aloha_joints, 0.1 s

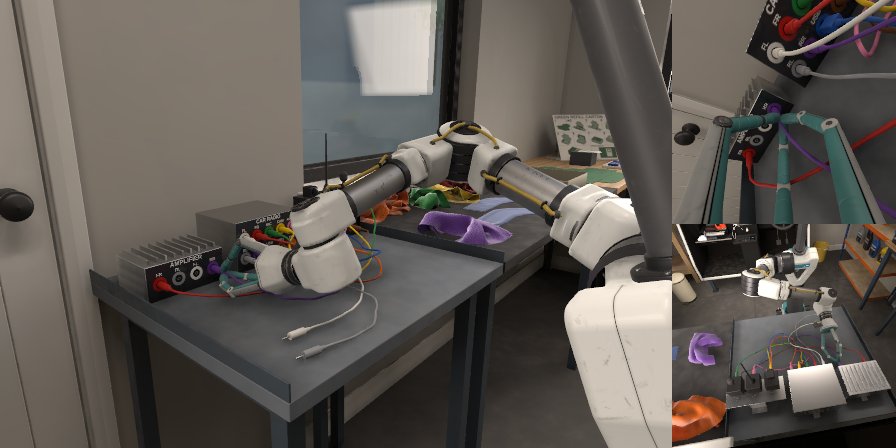R joints 133 18 -107 108 -147 81 103, 807 34 26, 95 0 -31, -31 0 -95, 1, tips 0 -13 198, 4 -2 199, -3 1 201. Torso joints 98. Base. Camera 87 522 357, 64 -72 -26, -75 -66 0
[2.327, 0.314, -1.863, 1.890, -2.571, 1.408, 1.796, 0.00, 0.000, -0.013, 0.198, 0.004, -0.002, 0.199, -0.003, 0.001, 0.201, 0.098, 0.000, 0.000, 0.000]

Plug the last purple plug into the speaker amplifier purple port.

[2.326, 0.317, -1.862, 1.876, -2.570, 1.395, 1.785, 0.11, 0.000, 0.001, 0.193, -0.016, -0.009, 0.190, 0.020, -0.011, 0.189, 0.098, 0.000, 0.000, 0.000]
